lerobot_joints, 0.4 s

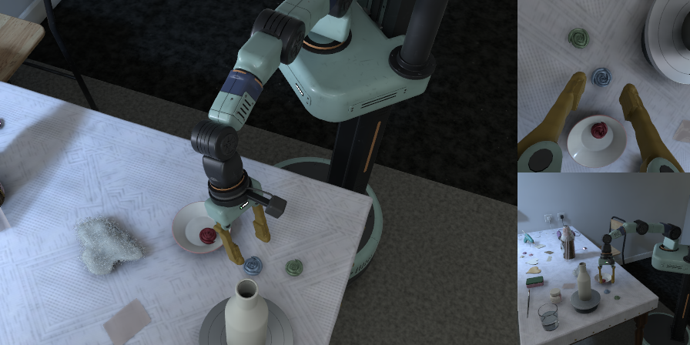R joints -38 68 42 21 65 99, 364 326 72, -11 33 -94, 94 34 1, 46. Torso joints 660. Camera 564 754 950, -26 -52 -82, -91 42 2
{"j1.pos": -37.5, "j2.pos": 68.2, "j3.pos": 41.8, "j4.pos": 21.1, "j5.pos": 64.6, "j6.pos": 99.2, "grip.pos": 46, "t1.pos": 659.8}

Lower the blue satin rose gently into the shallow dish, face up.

{"j1.pos": -38.3, "j2.pos": 70.7, "j3.pos": 40.7, "j4.pos": 25.3, "j5.pos": 63.1, "j6.pos": 98.1, "grip.pos": 46, "t1.pos": 659.9}
